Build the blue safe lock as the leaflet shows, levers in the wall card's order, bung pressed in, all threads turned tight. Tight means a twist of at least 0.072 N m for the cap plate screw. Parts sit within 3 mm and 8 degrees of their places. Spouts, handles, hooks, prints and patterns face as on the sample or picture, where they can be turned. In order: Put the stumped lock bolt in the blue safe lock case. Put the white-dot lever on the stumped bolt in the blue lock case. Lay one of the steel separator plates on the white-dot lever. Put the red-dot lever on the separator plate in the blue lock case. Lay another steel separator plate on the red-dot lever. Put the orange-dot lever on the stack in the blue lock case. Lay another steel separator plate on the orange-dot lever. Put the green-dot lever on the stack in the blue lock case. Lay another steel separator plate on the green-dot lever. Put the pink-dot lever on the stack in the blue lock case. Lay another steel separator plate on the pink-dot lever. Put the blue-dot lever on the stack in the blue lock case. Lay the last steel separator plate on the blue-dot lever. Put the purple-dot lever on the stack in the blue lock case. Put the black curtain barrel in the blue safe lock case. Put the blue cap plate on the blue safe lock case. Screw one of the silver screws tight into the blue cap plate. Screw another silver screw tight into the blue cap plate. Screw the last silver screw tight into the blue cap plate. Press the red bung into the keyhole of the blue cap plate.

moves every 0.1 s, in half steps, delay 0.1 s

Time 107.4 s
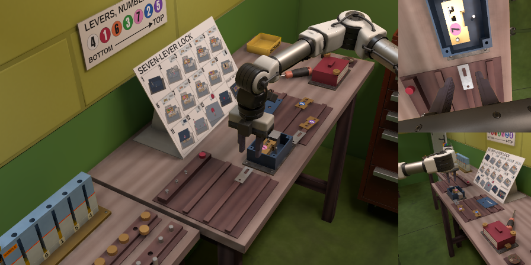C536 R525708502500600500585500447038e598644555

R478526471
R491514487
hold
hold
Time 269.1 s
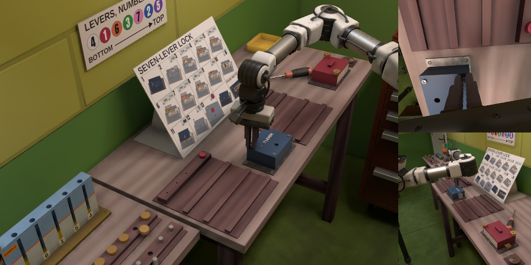C536 R528711517500600500409500541007e590650584

hold
hold
R500500500500472500500
R500498500498428501500
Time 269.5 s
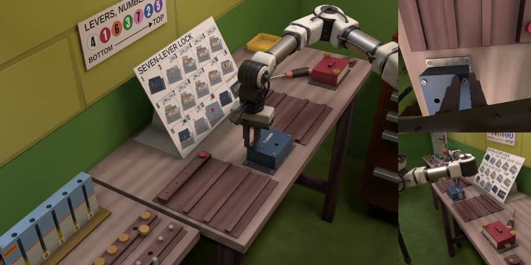C536 R528712517500600500406500534013e590650584

R500500500498394501500
R498500501498384501500
R500500500500382500500
R500500500500380500500
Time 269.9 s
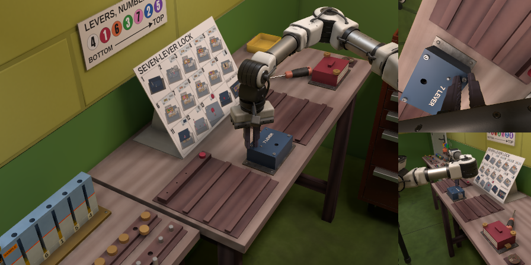C536 R528712517500600500410500457013e590652584

R500500500498380501500
R500500500498382501500e502516503
R500500500498382501500
R500500500500380500500
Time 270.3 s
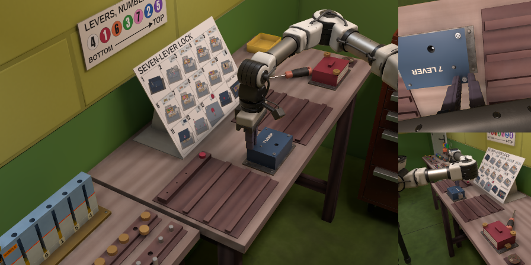C536 R528712517500600500474500403013e589654584

R500500500500380500500
R500500500498382501500
R500500500498382501500
R500500500498382501500
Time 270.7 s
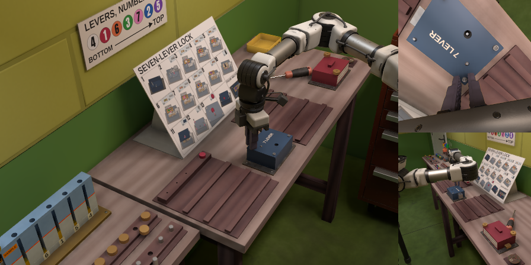C536 R528712517500600500556500417013e589655584

R500500500498382501500
R500500500498382501500e501516502
R500500500498380501500
R500500500498380501500
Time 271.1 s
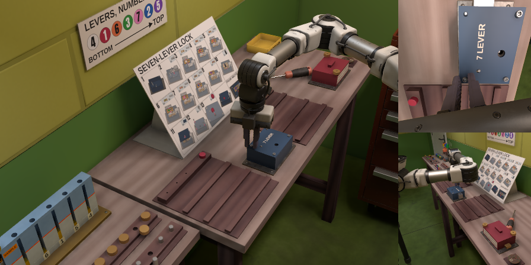C536 R528712517500600500599500488013e589658584

R500500500499382503500
R500500500501382502500
R500500500500380500500
R500500500500380500500
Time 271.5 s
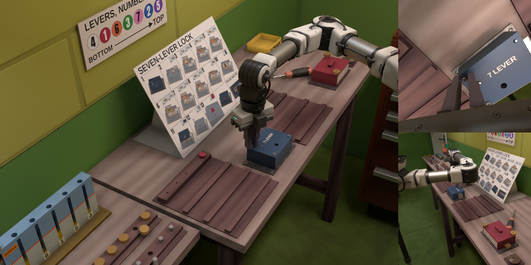C536 R528712517499600500581500559013e589658585

R500500500498382501500
R500500500498382501500e500510500
R500500500500408500500
R500500500500452500500
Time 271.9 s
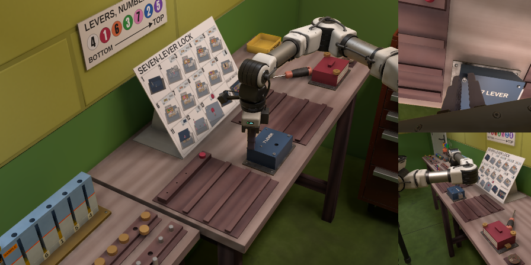C536 R528712517500600500504500600013e589659585

hold
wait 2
R500500500500500500487
hold
hold
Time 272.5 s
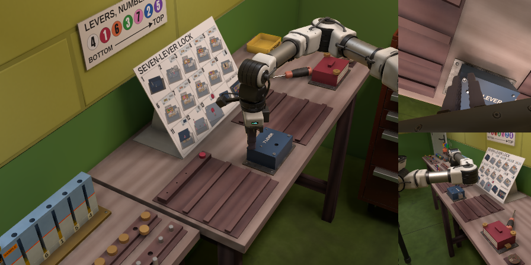C536 R528712517500600500497500600013e589659585

hold
hold
hold
R500500500500526500500
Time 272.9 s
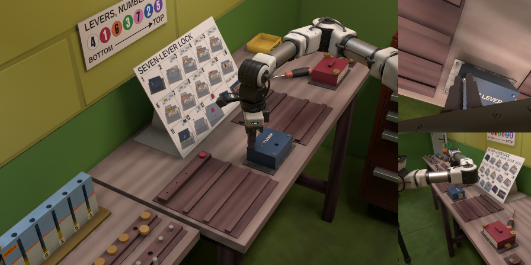C536 R528712517500600500497500600007e589659585

R500502500500572500500
R500502500502606499500
R500502500502616499500e497502499
R500502500502618499500
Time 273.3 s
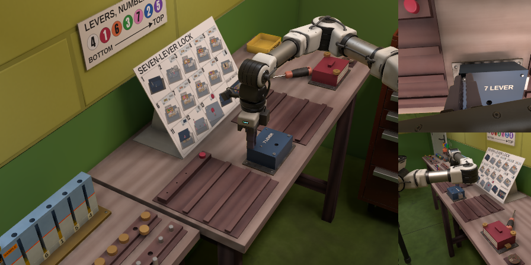C536 R528712517500600500549500587007e589658585

R500502500500618500500
R500502500500620500500
R500502500501620497500
R500502500501618497500
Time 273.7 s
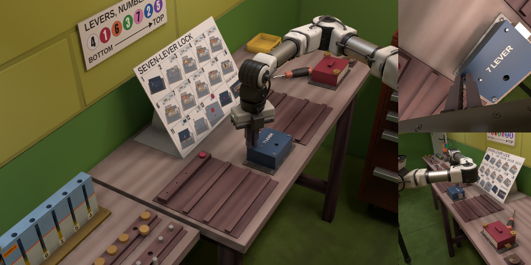C536 R528712517500600500600500509007e589658585

R500502500502618499500
R500502500502618499500e500496500
R500502500502620499500
R500502500502620499500
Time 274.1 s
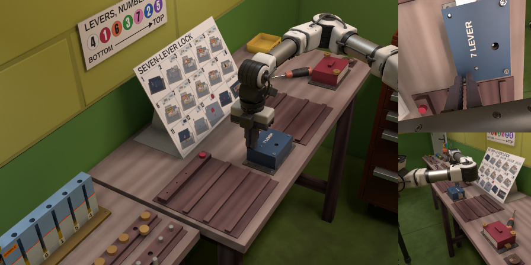C536 R528712517500600500572500430007e589656584

R500502500502618499500e500494500
R500502500502618499500
R500502500502618499500
R500502500502618499500e500494500
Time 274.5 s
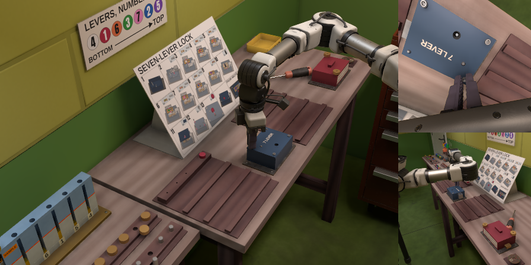C536 R528712517500600500495500400007e589654584

R500502500502620499500
R500502500502620499500
R500502500502618499500
R500502500502618499500e499494498
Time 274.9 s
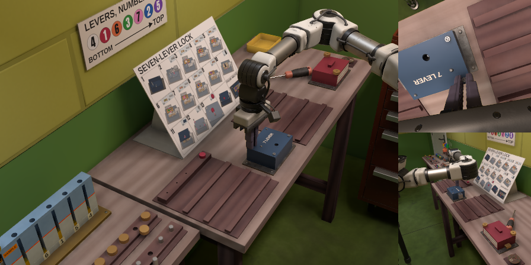C536 R528712517500600500428500431007e590653584

R500502500502620499500
R500502500502620499500
R500502500501618497500
R500502500501592497500
